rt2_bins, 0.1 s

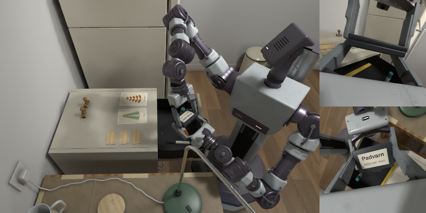R 368 -197 938, 2 41 -91, 100 -4 0, 94. L 370 -216 910, -3 -99 13, -100 3 0, 104. Camera 865 112 1664, -48 -45 -75, -69 72 0

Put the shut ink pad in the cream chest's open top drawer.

0 128 128 128 128 128 128 47 129 136 126 128 128 128 0
